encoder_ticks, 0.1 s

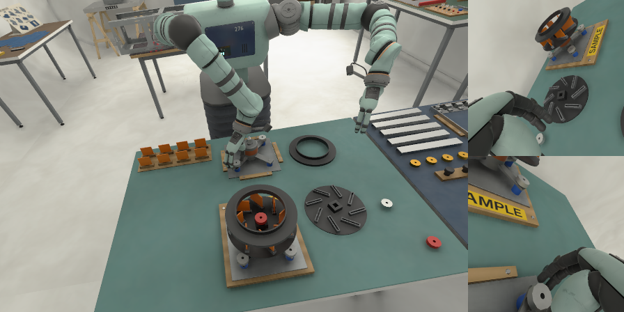R joints 116 11 -131 92 -112 74 -47, 473 -57 42, -1 0 -100, 61 -79 0, 36, tips 13 15 105, 20 64 106, 5 63 106. L joints 55 82 -50 100 104 -57 15, 531 332 171, -1 0 -100, -86 51 0, 48, tips 12 -9 104, 20 -69 105, 5 -69 106. Torso joints 255. Base. Camera 1098 -89 644, -74 3 -67, 13 99 -10
3362,2174,562,3090,770,2894,1511,36,13,15,105,20,64,106,5,63,106,2671,2986,1479,3190,3234,1403,2221,48,12,-9,104,20,-69,105,5,-69,106,255,0,0,2048

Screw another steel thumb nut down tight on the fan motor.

3384,2159,533,3094,809,2855,1527,25,13,21,105,20,58,106,5,58,106,2672,2985,1479,3190,3232,1402,2222,48,12,-9,104,20,-69,105,5,-70,106,255,0,0,2048
